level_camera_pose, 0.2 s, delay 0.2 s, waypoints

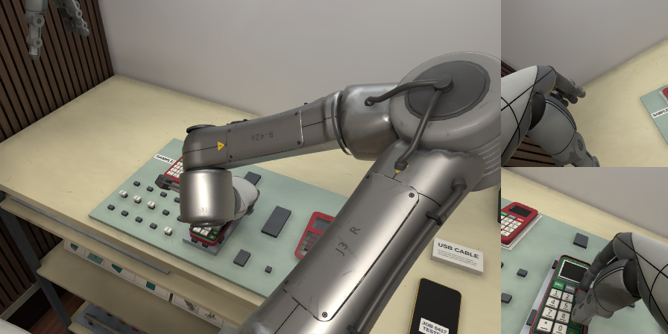R -38 588 537, -15 97 19, 57 -7 82, 0, tips 18 40 122, 19 60 124, 7 48 74, -10 44 66. L -351 305 719, 0 100 0, -32 0 -95, 104, tips 9 10 133, 25 -112 135, 7 -113 135, -11 -113 131. Camera 628, 1 65 76, 100 -2 0
R491647384485597519557493582000t500500500i500500500m500500500r500500500 L412576430500600500468500405104t500500500i500500500m500500500r500500500

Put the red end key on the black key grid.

R491648385t501503499i500497498
